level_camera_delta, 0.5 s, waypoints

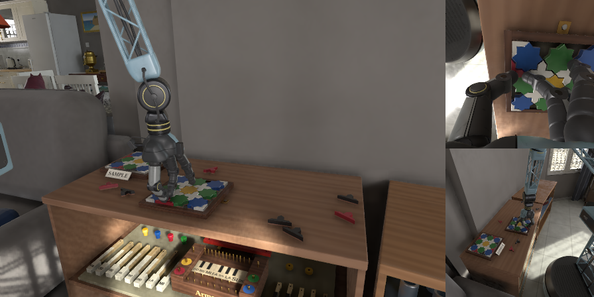R -172 377 778, 1 100 2, 36 -2 93, 6, tips 0 -15 176, 30 95 177, 0 14 178, -30 98 175. Base. Camera 422, -1 31 95, 100 4 0

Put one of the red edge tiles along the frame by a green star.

R500499500500500500504t500497500i500523485m500502500r500521486 B500500500
